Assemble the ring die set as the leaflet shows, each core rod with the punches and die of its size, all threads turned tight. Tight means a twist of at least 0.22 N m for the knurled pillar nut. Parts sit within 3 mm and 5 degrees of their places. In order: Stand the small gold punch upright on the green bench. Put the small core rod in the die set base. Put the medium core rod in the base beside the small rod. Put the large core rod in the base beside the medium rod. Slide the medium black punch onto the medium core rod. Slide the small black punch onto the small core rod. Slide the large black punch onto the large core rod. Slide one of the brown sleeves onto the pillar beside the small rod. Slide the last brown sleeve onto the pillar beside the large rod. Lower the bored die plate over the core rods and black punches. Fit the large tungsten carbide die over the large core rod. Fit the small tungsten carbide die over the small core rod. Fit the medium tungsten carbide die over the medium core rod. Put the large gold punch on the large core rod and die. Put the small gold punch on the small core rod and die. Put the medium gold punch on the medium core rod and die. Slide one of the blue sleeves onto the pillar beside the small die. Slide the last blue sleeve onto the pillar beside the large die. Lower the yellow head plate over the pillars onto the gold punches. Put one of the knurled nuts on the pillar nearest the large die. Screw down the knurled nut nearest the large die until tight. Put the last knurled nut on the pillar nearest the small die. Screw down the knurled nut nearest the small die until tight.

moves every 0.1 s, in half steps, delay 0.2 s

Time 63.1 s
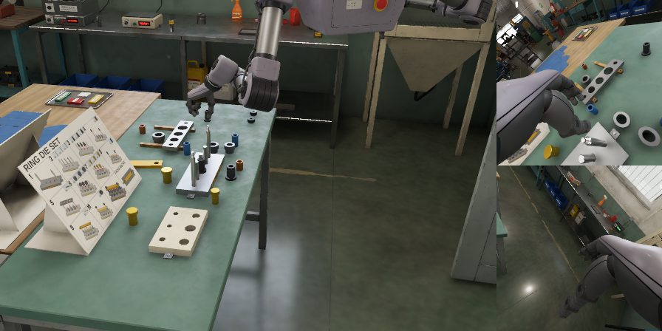C528 R630617779500600499464501593096t515488623i526605624m505606625r484606622l460602603e695575695 L454667668501600504588501452040t514481624i523425625m505426625r489460566l473462559e505612575

L496510612499526501500
L495512613499528501500
L494516612500528500500
L494518609500526500500
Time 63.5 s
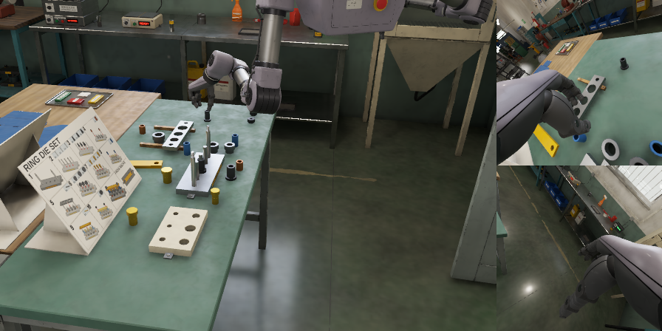C528 R630617779500600499464501593096t515488623i526605624m505606625r484606622l460602603e695575695 L453668691501600502577501436040t514481624i523425625m505426625r489460566l473462559e508625598

L495522610499526501500
L498524610499526501500
L496528609500526500500
L495530607501526501500
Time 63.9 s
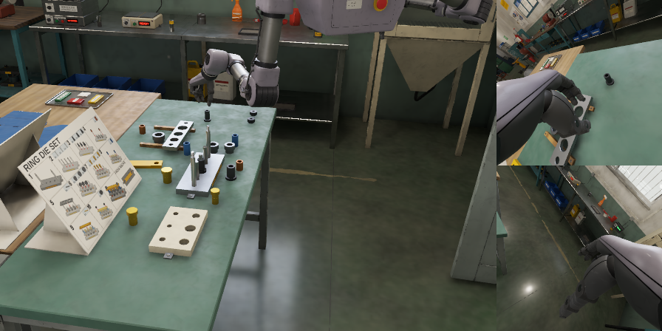C528 R630617779500600499464501593096t515488623i526605624m505606625r484606622l460602603e695575695 L452673714501600501563500423040t514481624i523425625m505426625r489460566l473462559e508629621

L494534603500526503500
L495540599500526503500
L495546590501522501500
L497548575500518500500
